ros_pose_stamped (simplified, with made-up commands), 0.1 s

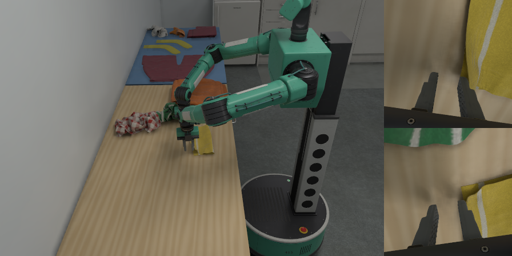R 593 -80 818, -4 0 -100, -100 -9 4, 28. L 568 123 816, -3 -1 -100, -100 -9 4, 28. Base. Camera 483 1514 1896, 4 -82 -57, -100 -3 -3
right_pose: {position: {x: 0.5927, y: -0.0802, z: 0.8180}, orientation: {x: 0.737, y: -0.675, z: -0.014, w: 0.012}}
right_gripper: {position: 0.0281}
left_pose: {position: {x: 0.5676, y: 0.1230, z: 0.8162}, orientation: {x: 0.739, y: -0.673, z: -0.010, w: 0.015}}
left_gripper: {position: 0.0285}
base: {forward: 0.0000, left: 0.0000, turn_left: 0.000}

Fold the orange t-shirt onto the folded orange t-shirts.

right_pose: {position: {x: 0.6102, y: -0.0780, z: 0.8374}, orientation: {x: 0.737, y: -0.676, z: -0.002, w: -0.002}}
right_gripper: {position: 0.0296}
left_pose: {position: {x: 0.5859, y: 0.1250, z: 0.8358}, orientation: {x: 0.739, y: -0.674, z: 0.001, w: 0.003}}
left_gripper: {position: 0.0302}
base: {forward: 0.0000, left: -0.0001, turn_left: 0.000}
